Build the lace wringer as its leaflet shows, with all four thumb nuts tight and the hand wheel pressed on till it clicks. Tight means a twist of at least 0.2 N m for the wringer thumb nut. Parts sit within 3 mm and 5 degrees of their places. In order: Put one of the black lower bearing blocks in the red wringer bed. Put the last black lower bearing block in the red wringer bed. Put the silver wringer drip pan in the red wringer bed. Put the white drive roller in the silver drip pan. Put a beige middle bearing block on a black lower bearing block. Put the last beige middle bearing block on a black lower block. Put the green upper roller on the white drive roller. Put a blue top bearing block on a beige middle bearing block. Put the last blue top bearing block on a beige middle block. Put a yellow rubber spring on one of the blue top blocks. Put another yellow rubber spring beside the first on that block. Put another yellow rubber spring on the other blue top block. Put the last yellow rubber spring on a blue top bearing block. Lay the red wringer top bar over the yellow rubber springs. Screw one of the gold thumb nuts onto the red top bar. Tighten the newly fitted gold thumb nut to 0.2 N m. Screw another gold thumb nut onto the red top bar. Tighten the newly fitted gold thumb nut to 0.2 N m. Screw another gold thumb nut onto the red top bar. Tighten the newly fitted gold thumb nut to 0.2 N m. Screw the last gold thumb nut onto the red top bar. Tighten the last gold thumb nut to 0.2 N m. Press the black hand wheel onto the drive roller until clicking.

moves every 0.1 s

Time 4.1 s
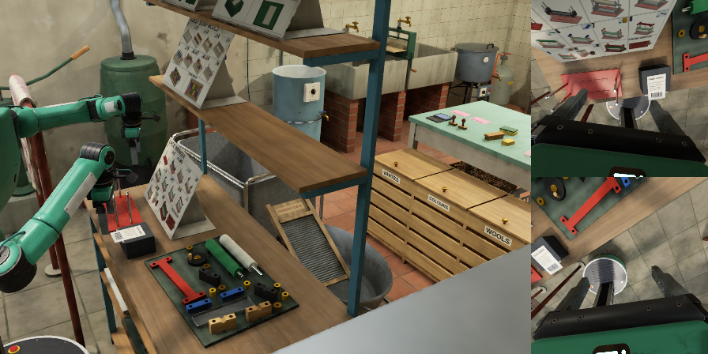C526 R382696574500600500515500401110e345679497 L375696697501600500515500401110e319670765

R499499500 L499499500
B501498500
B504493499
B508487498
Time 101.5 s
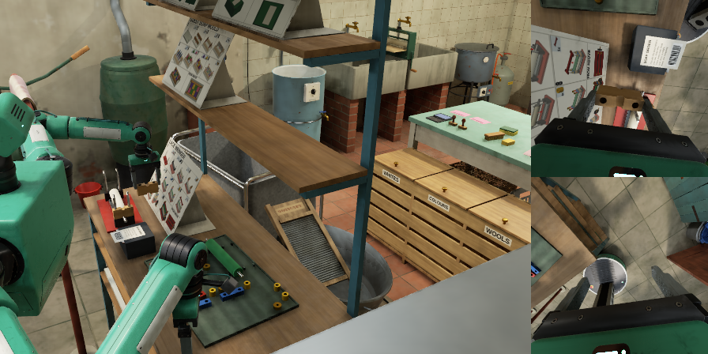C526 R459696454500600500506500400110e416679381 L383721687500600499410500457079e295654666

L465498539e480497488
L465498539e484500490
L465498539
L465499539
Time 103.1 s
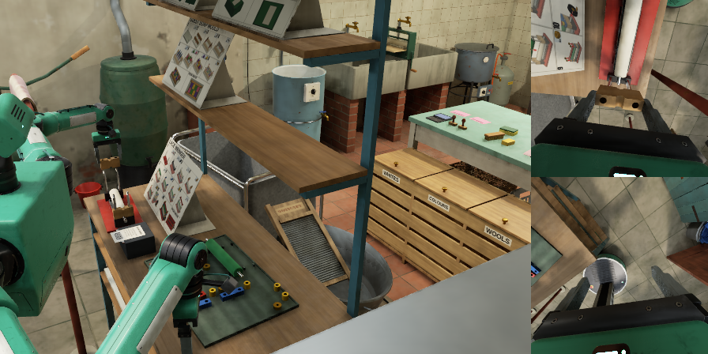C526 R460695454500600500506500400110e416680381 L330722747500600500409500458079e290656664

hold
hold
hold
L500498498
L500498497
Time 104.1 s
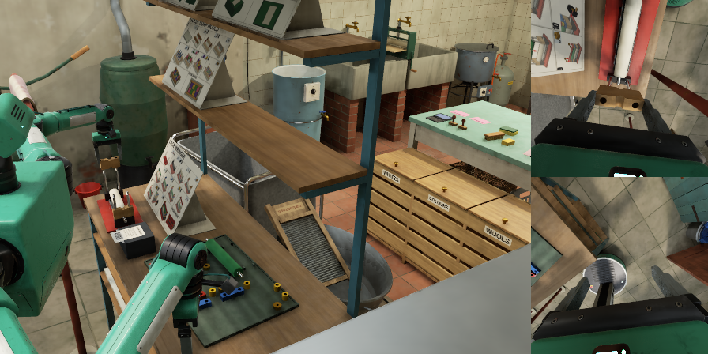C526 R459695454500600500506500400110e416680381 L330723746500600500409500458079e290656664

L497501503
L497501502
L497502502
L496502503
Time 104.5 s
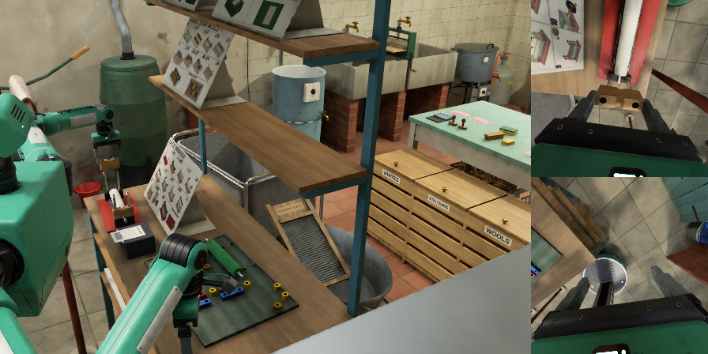C526 R459695454500600500506500400110e416680381 L329724748500600500409500458079e291657664

L496501503
L498502501
L499504500
L499504499
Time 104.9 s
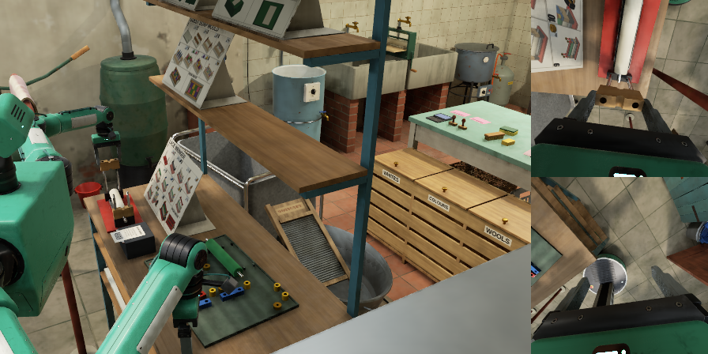C526 R459695454500600500506500400110e416680381 L329726749500600500409500458079e292658665

L499504498
L499504499
L499504499
L499503499
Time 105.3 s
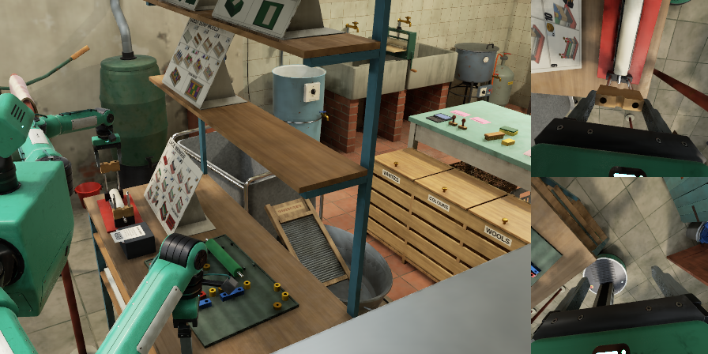C526 R459695454500600500506500400110e416680381 L329728749500600500409500458079e292659665

hold
hold
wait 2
L499509499
L499521499
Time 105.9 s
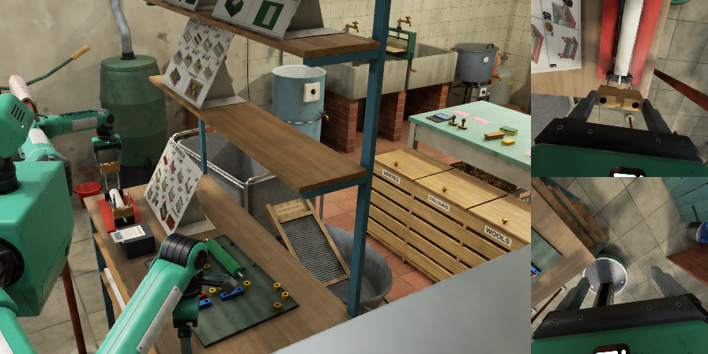C526 R459696454500600500506500400110e416680381 L329730749500600500409500458079e292659665

L499530499
L499534499
L499532499
L499527499
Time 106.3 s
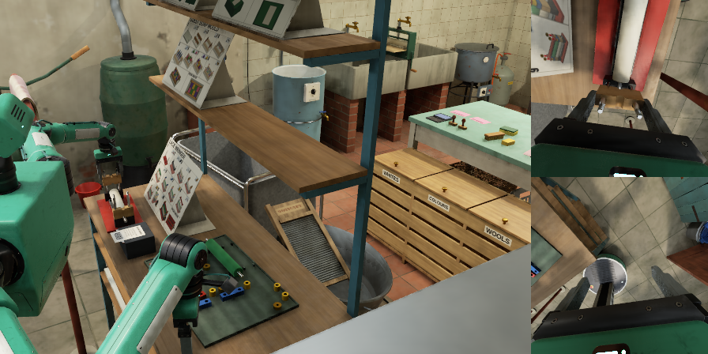C526 R460695454500600500506500400110e416680381 L329745749500600500409500458079e295665667

L499519499
L499511498
L500506497
L500505497
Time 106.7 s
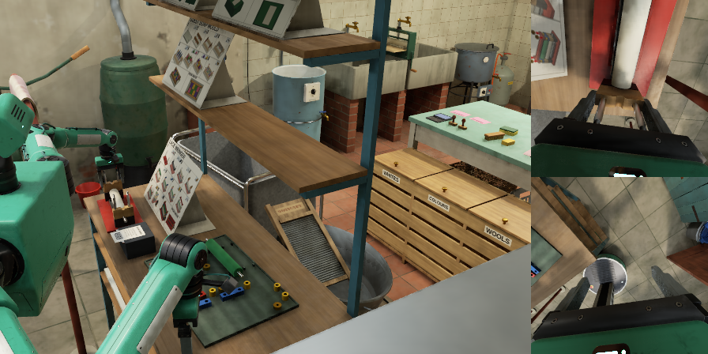C526 R459695454500600500506500400110e416680381 L329752749500600500409500458079e296667667

hold
hold
L500500498500500499514
L500500498500500499512
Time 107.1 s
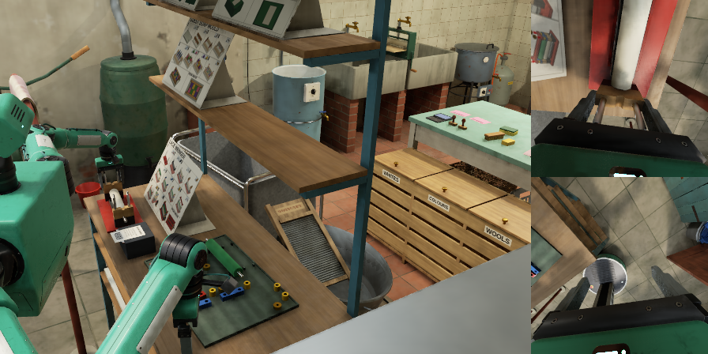C526 R459695454500600500506500400110e416680381 L329753749500600500409500458079e296667667

hold
hold
L498496499
L498485499
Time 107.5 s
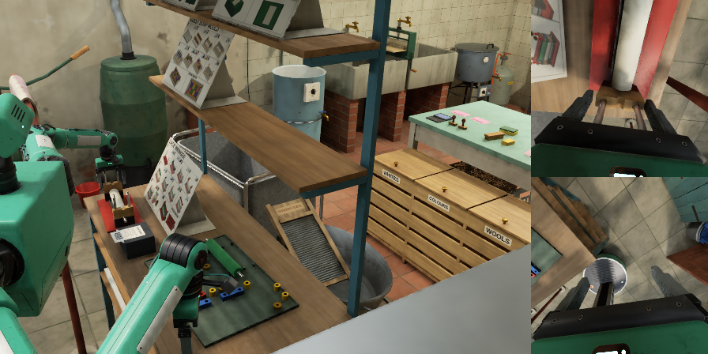C526 R460696454500600500506500400110e416680381 L329753748500600500409500458091e296667667

L499472499
L499458499e492489496
L500450497
L505452489500499500500
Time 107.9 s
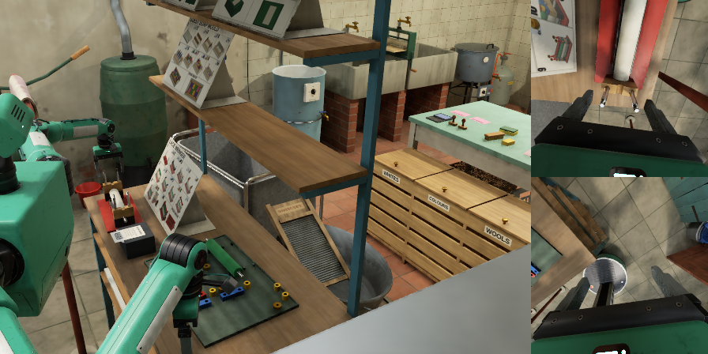C526 R459696454500600500506500400110e416680381 L329736748500600500409500458091e292662665

L513461479
L521477467499499500500
L528493458499499500463
L531500455500499500500
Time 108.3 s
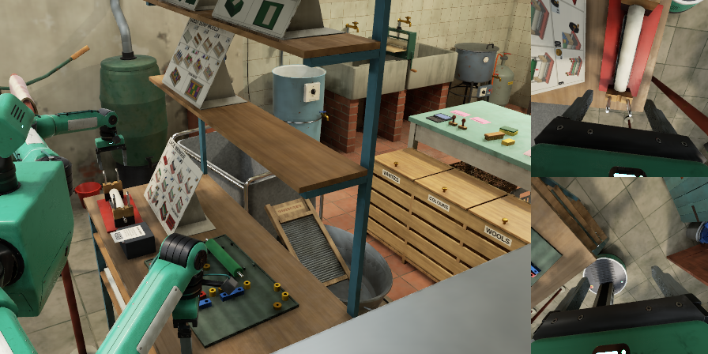C526 R459696454500600500506500400110e416680381 L338726735500600500410500457085e285656660

L530501454
L530501453499498499500
L530501454e496500497
L531502454499499500500e500501500
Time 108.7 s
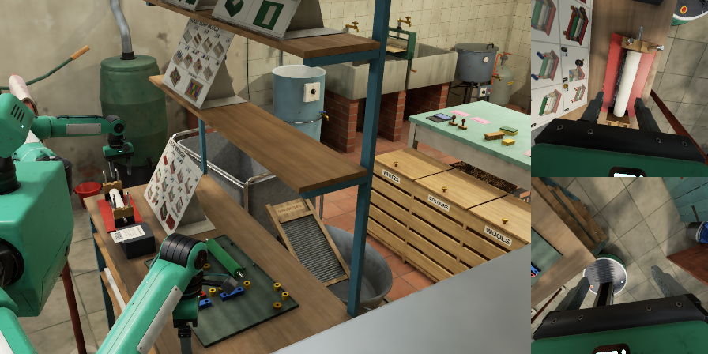C526 R459695454500600500506500400110e416679381 L352726716500600501411500455054e282654657

L531502454499499500500e501499501
L531501453499498499500e504499503
L530501454e507499505
L530502454499499500500e510502508
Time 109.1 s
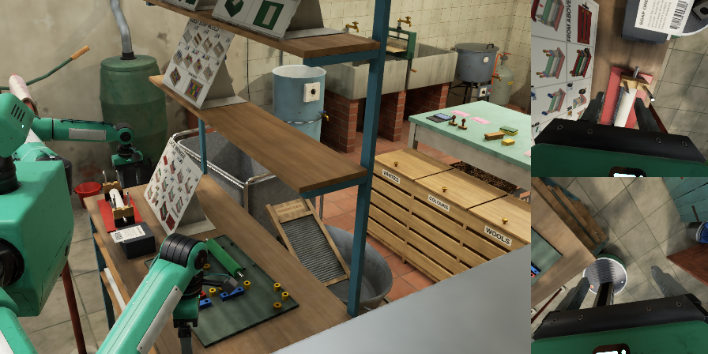C526 R460696454500600500506500400110e416680381 L366727696500600500412500453054e283653659

L531502455
L534503458500499500500
L536505460500498500500
L538507462e533506520
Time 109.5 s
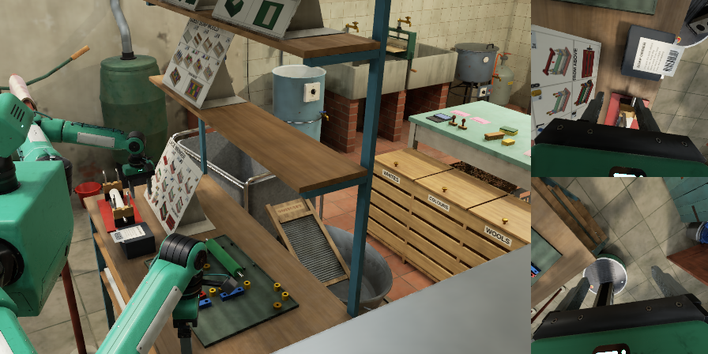C526 R459696454500600500506500400110e416679381 L382729678500600500413500451054e292654665

L540509465e539509521
L541511469499499499500e543509520
L543512472
L544513475500499500500
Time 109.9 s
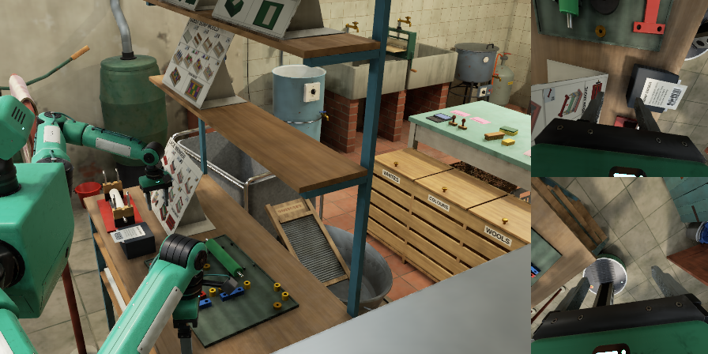C526 R460696454500600500506500400110e416680381 L401734664500600500413500450054e311658674

L545514477
L545515477500499500500
L545515477
L545515478500499499500e556509504
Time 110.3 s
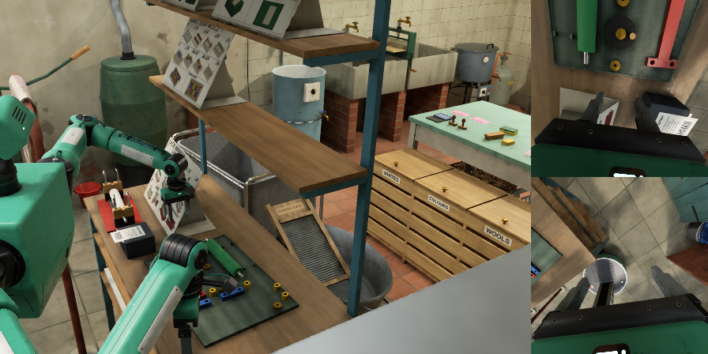C526 R460696454500600500506500400110e416680381 L422741654500600500414499449054e336663679

L545515478500499499500e557509501
L545515477500499499500e556510497
L546515478e556511493
L544514479501499499500
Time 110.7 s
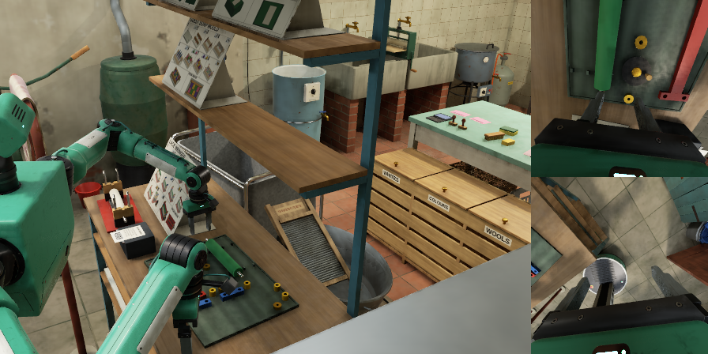C526 R459696454500600500506500400110e416679381 L443748645500600499415500447054e360667678

L540513480
L531510484500499500500
L520506489
L509502495500500499500
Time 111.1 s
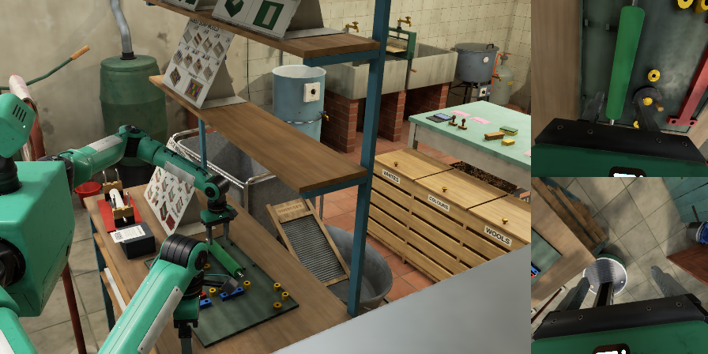C526 R460696454500600500506500400110e416679381 L458753638499600500416499446054e376671674

hold
hold
hold
L503504492
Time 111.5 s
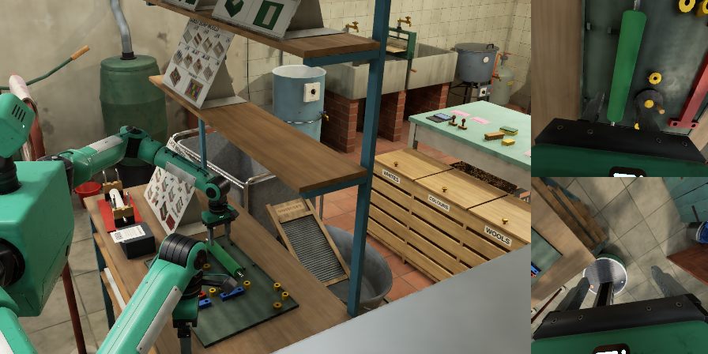C526 R459695454500600500506500400110e416679381 L458754638500600500416500446054e377671673

L506510486
L507517485
L506521487
L503521493
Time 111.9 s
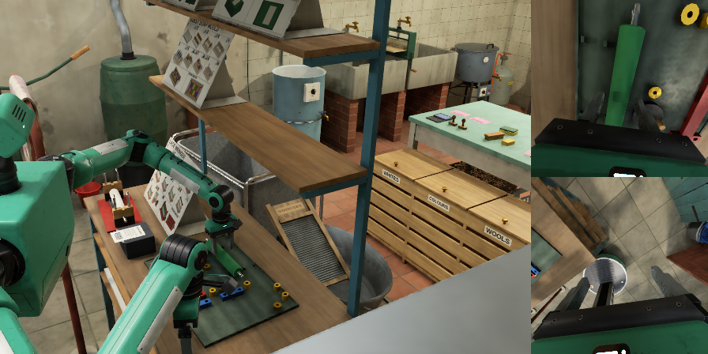C526 R460696454500600500506500400110e416679381 L461761632500600500416500446054e383674671

L500518497
L498514499
L499509500
L499504500
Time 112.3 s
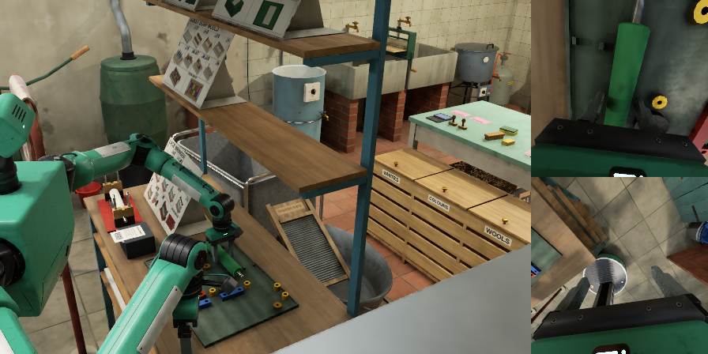C526 R459695454500600500506500400110e416679381 L462768631500600500416500446054e385677670

hold
hold
L499499500500500500460
L499499500500500500460
L499499499500500500460
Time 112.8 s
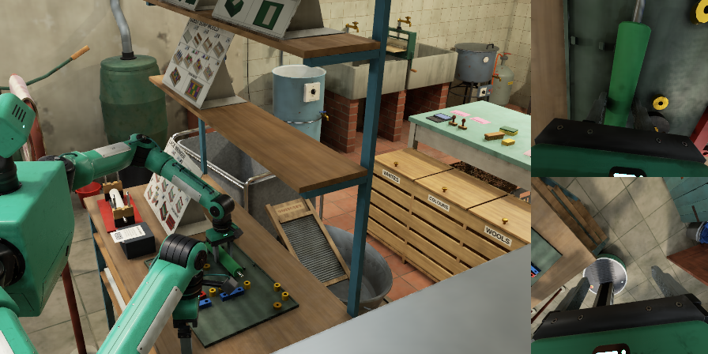C526 R460696454500600500506500400110e416679381 L462768631500600500416500446039e385677669

L499499499500500500490
L499499499500500500490
L499499499500500500490
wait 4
L499490499e502494500
L499478500
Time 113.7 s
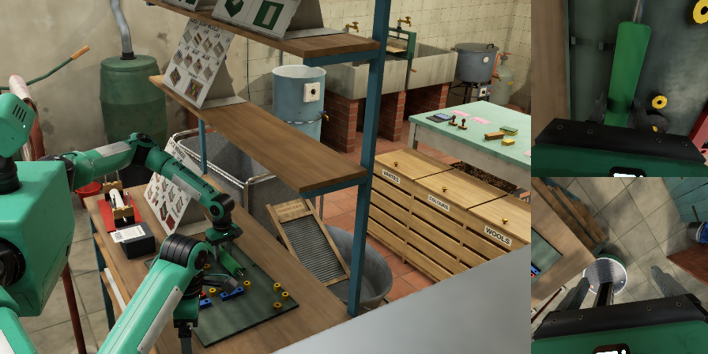C526 R460696454500600500506500400110e416679381 L462767631500600500416500446039e385676670

L500462500
L499450499
L498445499
L496446501
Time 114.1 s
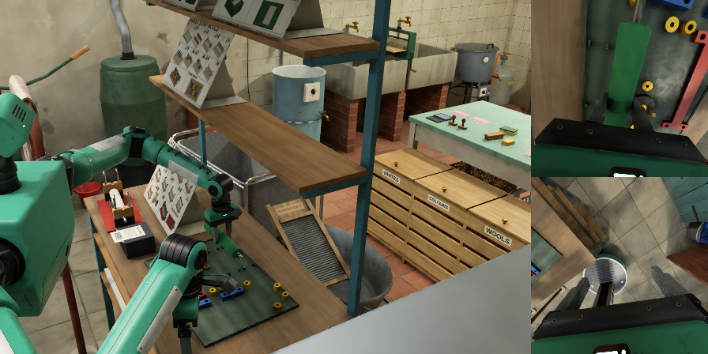C526 R459695454500600500506500400110e416679381 L461745631500600500416500446039e381670672

L482455506
L467465511500501500500
L455477515500502500500
L450486516500502500500
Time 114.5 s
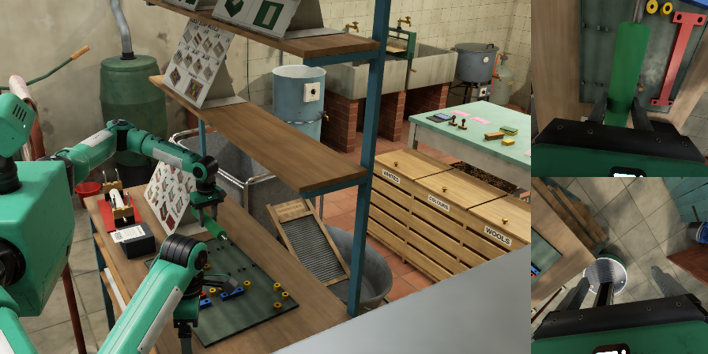C526 R460696454500600500506500400110e416679381 L446733637500600500415500448039e366666677

L449489517500502500500
L450489516
L449490516500502501500
L449490516500502501500e445494500
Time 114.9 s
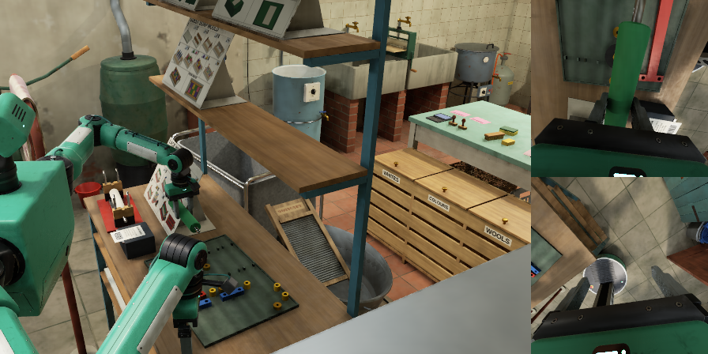C526 R460696454500600500506500400110e416679381 L424729644500600500413500451039e342662679

L449490517500502500500e443496496
L449490517e443497491
L450490519500501500500e442497487
L452491522500502500500
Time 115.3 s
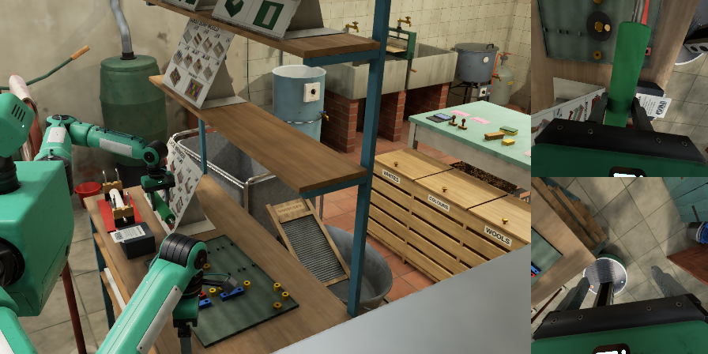C526 R459695454500600500506500400110e416679381 L401726653501600500412500453039e315661675

L454493526
L456494529500501501500
L459495533e458497478
L462496537501501500500e463499478
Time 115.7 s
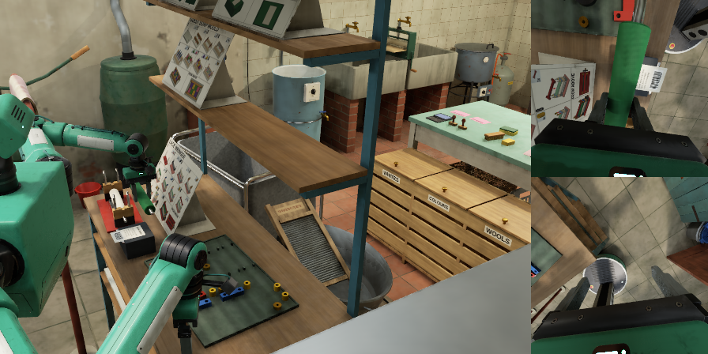C526 R459696454500600500506500400110e416680381 L382725667500600499411500455039e292658665

L465497539e471499481
L467498541500501500500e477498484
L468499542e483497487
L469500543e488498490
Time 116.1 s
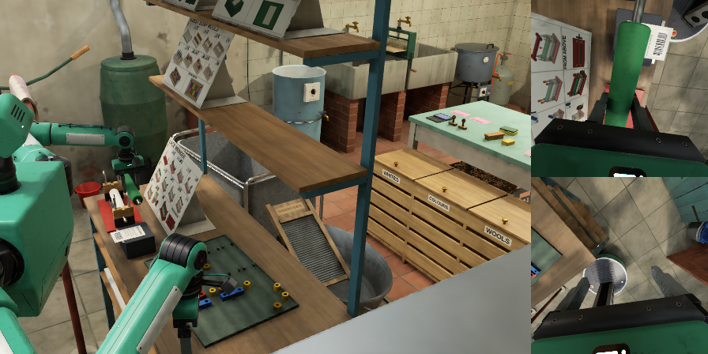C526 R459696454500600500506500400110e416680381 L368725685500600499410500456039e281658657

L469499543501500500500e489499491
L469498542501501500500e493500494
L468498542e495502496
L468499542
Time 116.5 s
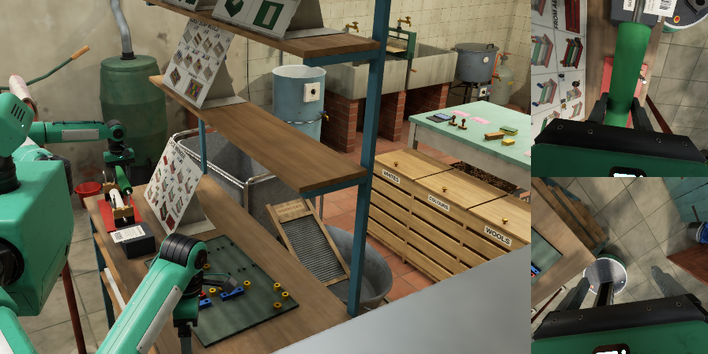C526 R459695454500600500506500400110e416679381 L354726705500600499410500457039e277658654

L470499541501500500500
L473498537501501500500
L479497528
L486497519
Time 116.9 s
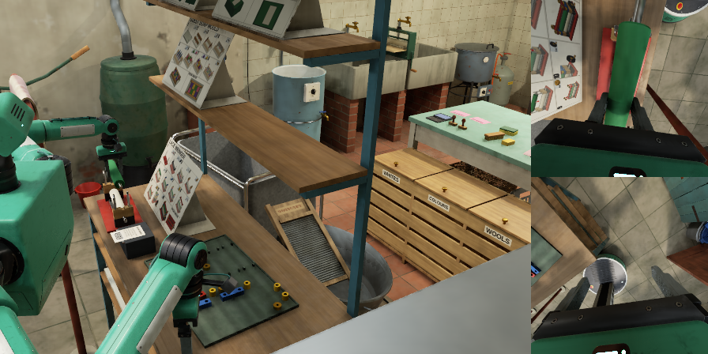C526 R459695455500600500506500400110e416679381 L343726720501600499409500458039e278658654

L493497509
hold
L499497498
hold
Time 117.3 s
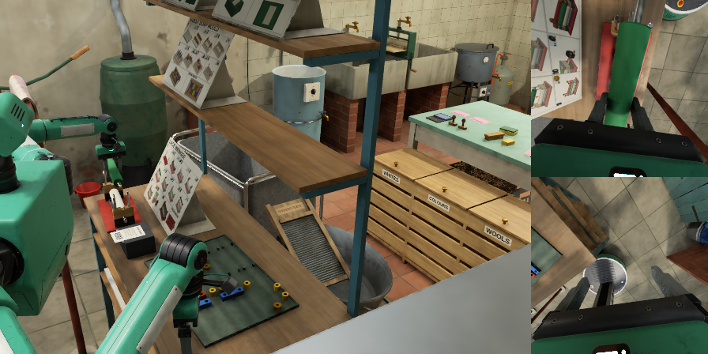C526 R460696454500600500506500400110e416679381 L342726721500600500409500458039e278658655

hold
hold
L500509499e502507502
L500521498
L500530498
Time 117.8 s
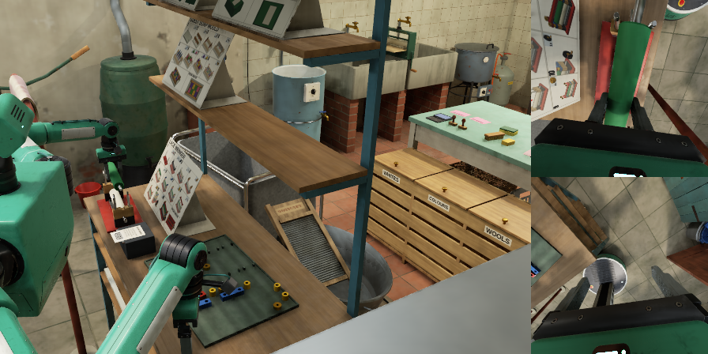C526 R459696454500600500506500400110e416680381 L342732721500600500409500458039e279660655

L499533499
L499528499
L499518498
L499507498
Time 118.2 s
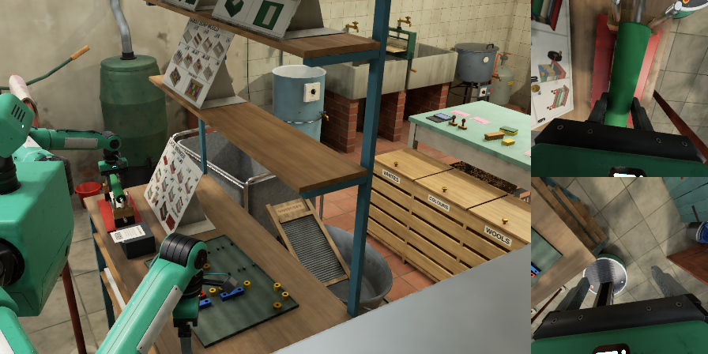C526 R460695455500600500506500400110e416680381 L342745721500600500409500458039e280663657

hold
hold
hold
L499498499
L499500499
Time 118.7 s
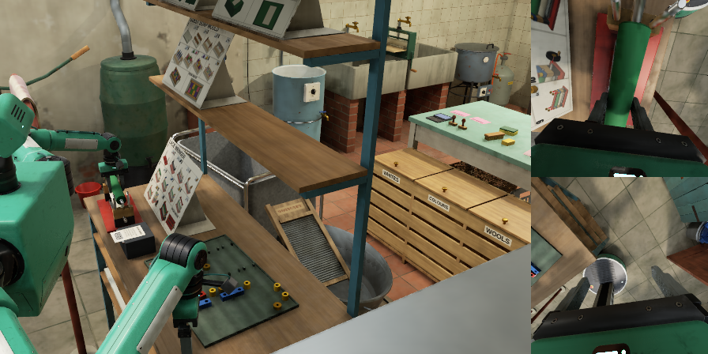C526 R459695454500600500506500400110e416680381 L342746721500600500409500458039e281663657

L499501498e500504500
L498502498e500505500
L498502499
L499502499
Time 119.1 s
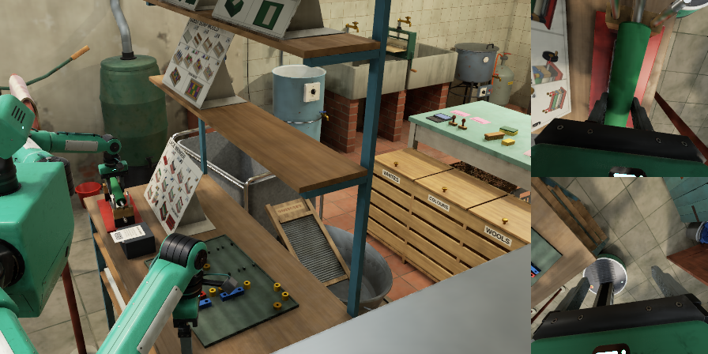C526 R460695454500600500506500400110e416680381 L342748721500600500409500458039e281665657

L499503499
L499503499
L500502498
L500502498
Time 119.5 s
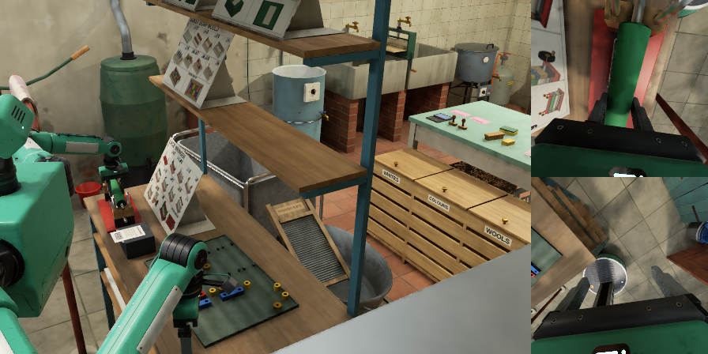C526 R460695454500600500506500400110e416680381 L342751721500600500409500458039e281666657

L499503499500501501500
L499503499
L499502499500500500500
L499497499
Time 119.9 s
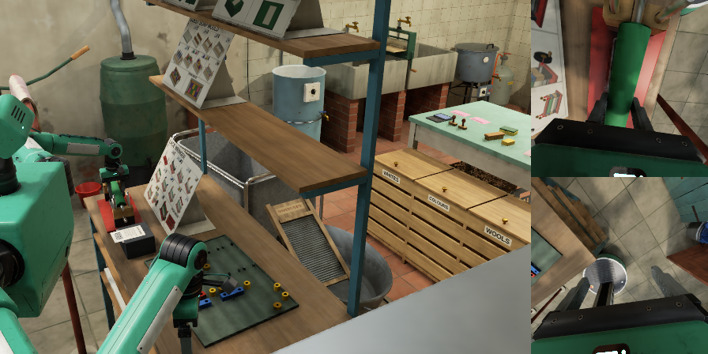C526 R460695454500600500506500400110e416680381 L342752721499600500409499458039e282666658

hold
hold
hold
hold
hold
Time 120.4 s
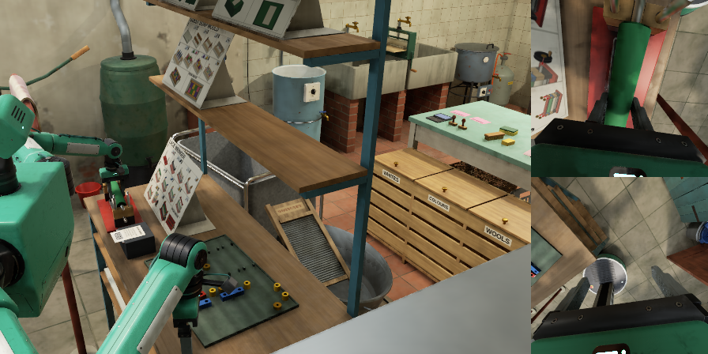C526 R460695454500600500506500400110e416680381 L342752721499600500409499458039e282666658

L499499498500500500514
L499499498500500500512
L499498499
L499490499500500499500
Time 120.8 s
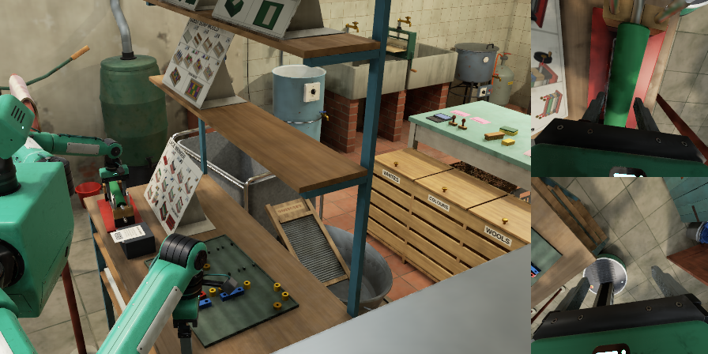C526 R459696454500600500506500400110e416680381 L342752721499600500409499458051e282666658

L499477499
L499463499
L499453499
L503452492e492489493
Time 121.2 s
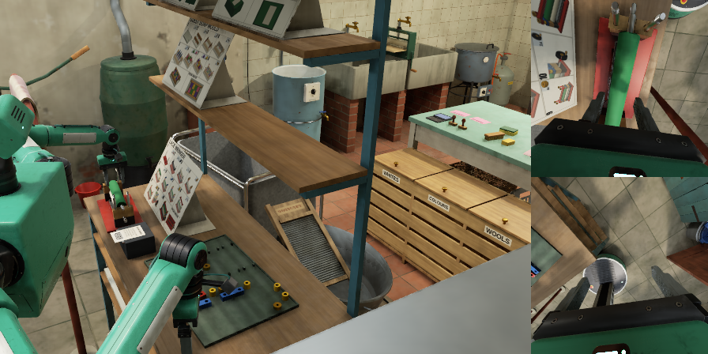C526 R459696454500600500506500400110e416680381 L342737721500600500409500458051e279661656

L510457482
L518473471
L525491461500499500540
L529500455
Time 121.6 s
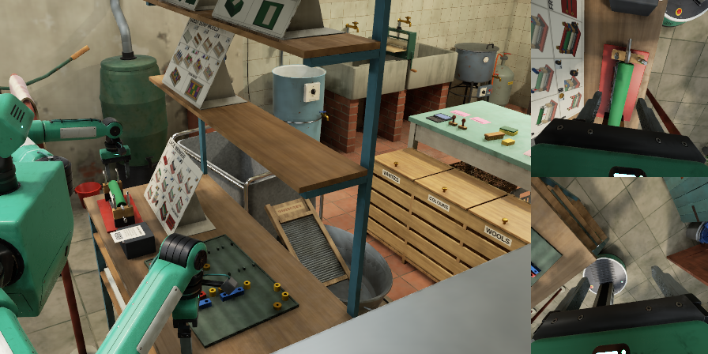C526 R459696454500600500506500400110e416680381 L352726707500600501409500457073e277657654

L529502454e501501501
L529502454e503503503
L529502455e508502507
L529503455e512501510
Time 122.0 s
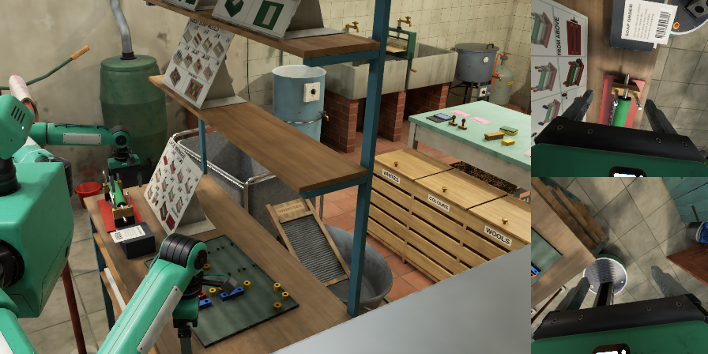C526 R460695454500600500506500400110e416680381 L365727687500600501410500457091e278657655

L529504455e515501512
L528505455499499500500e518503514
L528505455e521502516
L528506456e526503518
